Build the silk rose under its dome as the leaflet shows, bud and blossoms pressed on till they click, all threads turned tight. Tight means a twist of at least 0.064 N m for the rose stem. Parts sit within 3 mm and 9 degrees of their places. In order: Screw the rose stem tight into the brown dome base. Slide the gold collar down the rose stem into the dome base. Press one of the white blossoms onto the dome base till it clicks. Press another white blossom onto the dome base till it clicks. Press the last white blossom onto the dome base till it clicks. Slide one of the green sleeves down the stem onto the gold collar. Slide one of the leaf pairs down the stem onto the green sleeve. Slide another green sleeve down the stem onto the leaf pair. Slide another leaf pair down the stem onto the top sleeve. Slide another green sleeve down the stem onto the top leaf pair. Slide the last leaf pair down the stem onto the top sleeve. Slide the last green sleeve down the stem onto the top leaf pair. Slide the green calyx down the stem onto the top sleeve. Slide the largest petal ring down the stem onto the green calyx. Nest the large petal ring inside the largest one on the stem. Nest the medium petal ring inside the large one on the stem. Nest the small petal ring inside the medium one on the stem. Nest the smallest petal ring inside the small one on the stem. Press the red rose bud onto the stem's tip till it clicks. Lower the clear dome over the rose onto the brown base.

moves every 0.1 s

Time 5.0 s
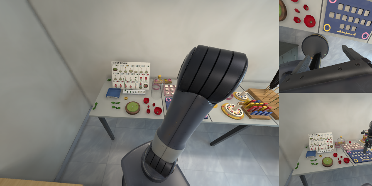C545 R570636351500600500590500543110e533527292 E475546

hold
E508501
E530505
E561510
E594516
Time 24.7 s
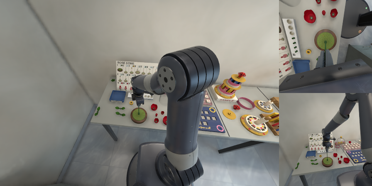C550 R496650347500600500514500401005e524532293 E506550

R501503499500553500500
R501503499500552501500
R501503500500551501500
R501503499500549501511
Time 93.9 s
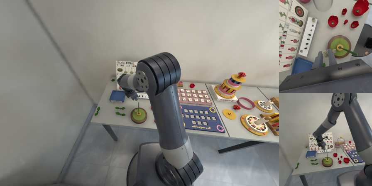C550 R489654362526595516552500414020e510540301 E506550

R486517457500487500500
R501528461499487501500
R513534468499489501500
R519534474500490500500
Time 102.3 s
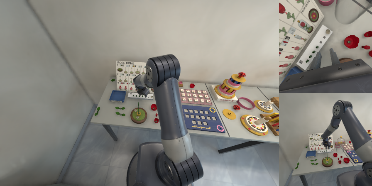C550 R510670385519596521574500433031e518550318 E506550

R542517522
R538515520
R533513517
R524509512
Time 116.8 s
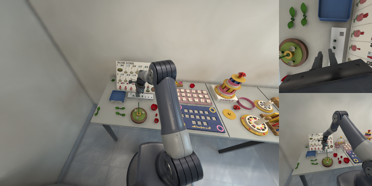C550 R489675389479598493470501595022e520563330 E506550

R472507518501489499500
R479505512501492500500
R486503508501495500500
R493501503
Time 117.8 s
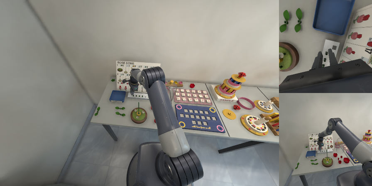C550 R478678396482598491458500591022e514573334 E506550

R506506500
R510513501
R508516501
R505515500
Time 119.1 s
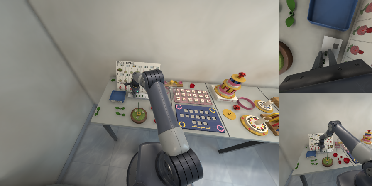C550 R481688397482598491458500591019e514579337 E506550

hold
R501499499500500500497
hold
R501499499500500500497
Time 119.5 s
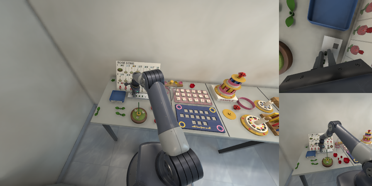C550 R481688397482598491458500591013e514579337 E506550

hold
R500499499500500500497
hold
R501499499500500500497
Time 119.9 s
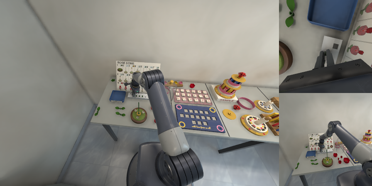C550 R481688397482598491458500591010e514579337 E506550

hold
hold
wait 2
R501488499
R500477497
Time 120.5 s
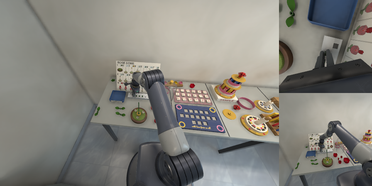C550 R482686397482598491458501591009e514578337 E506550

R497469489501502500500
R493468480500503500500
R491466470500504500500
R490467463500505500500
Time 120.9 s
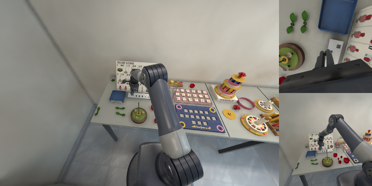C550 R479673389482598492461500592009e514565329 E506550

R493467460500505500500
R498468461499505500500
R502466462499505500500
R507466463500505500500
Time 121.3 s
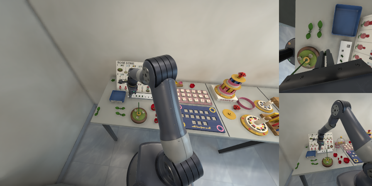C550 R477658372481598494469500595009e516548315 E506550

R512465463500505500500
R516466464499505500500
R520467465499505500500
R523468468499505500500
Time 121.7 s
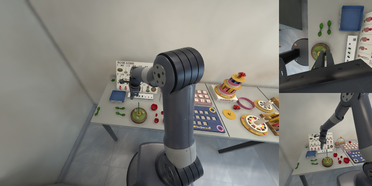C550 R484644357481598495477500597009e523535298 E506550

R522472472499504500500
R520477477499504500500
R515483484
R511489489500502500500
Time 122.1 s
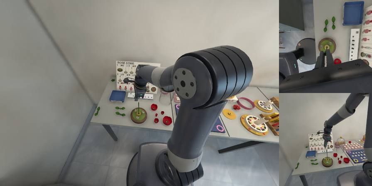C550 R492633348480598496482500598009e530528285 E506550

R506495495
hold
R501499500
hold
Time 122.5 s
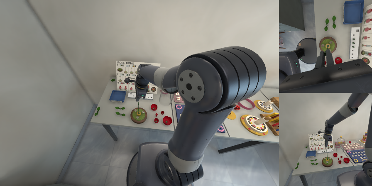C550 R493632346480598496483501599009e531527282 E506550

hold
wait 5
R505503501500500499500
R509507503
R507508502
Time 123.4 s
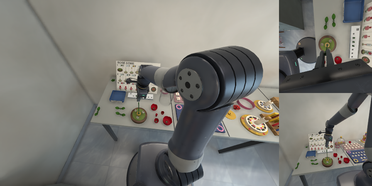C550 R495634347481598496483501599009e531528284 E506550

R503506500
R501506499
R501506499
R501506500
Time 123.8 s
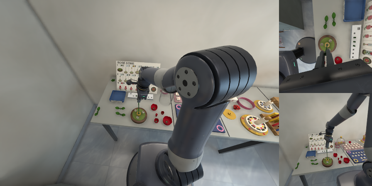C550 R496637347481598496483501599009e531528285 E506550

R501506500
R500506499
R500505499
R501503500
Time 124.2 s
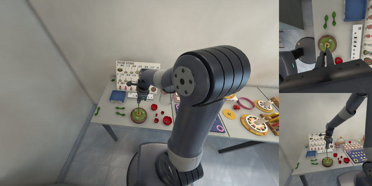C550 R496640347481598496483501599009e530529287 E506550

hold
hold
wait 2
R500508499
R500517499500500502500
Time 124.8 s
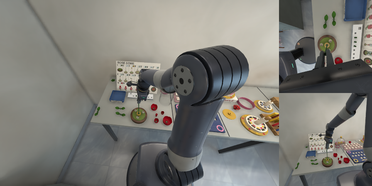C550 R496641347481598496483501599009e530529288 E506550

R500520499499500508500
R500519500498500514500
R500519500497500517500
R499519500497500518500
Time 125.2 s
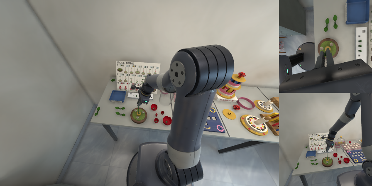C550 R496649347468594494483501599009e531532296 E506550

R499520500498500518500
R499520500498500515500
R500519500499500509500
R500516500
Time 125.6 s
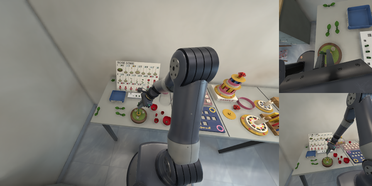C550 R495659347446583489483501599009e534538307 E506550

R500509500
hold
hold
hold
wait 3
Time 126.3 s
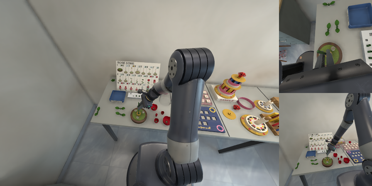C550 R495661347446583490483501599009e534539309 E506550

R500508500
R500517500
R500523500
R500524499
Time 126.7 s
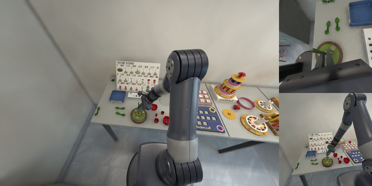C550 R495668347446583490483501599009e533543314 E506550

R500524499
R500522499
R500517499
R501510499
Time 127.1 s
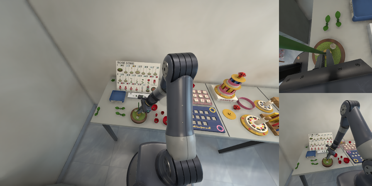C550 R495677347446583490483501599009e532549321 E506550

R501505499
hold
R500499500
hold
hold
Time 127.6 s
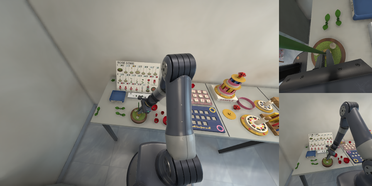C550 R495679347446583490483501599009e532550322 E506550

R500499499500500501512
hold
R501500499
hold
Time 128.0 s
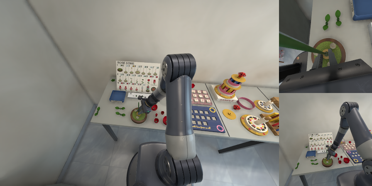C550 R495679347445583490483501599021e532550322 E506550

hold
hold
R507490500
R513480501500500500504
R518474499500501499500
